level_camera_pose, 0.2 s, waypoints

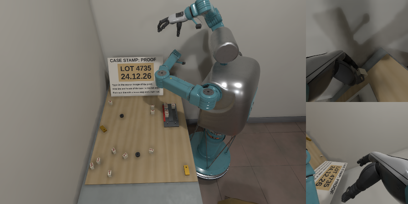R 86 402 953, -29 89 35, -95 -30 -4, 96, tips 15 -12 123, 21 106 124, 4 106 125. L 111 818 1163, -24 97 -7, 12 -4 -99, 10, tips 15 -30 124, 15 -65 125, 7 -44 67. Base. Camera 925, -1 72 70, 100 1 0
R522600488471589535405470496096t500500500i500500500m500500500 L528705541476597493512496401010t500500500i500500500m500500500 B500500500

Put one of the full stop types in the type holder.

R522601488 L532701528477596487499486401000t500495499i500504499
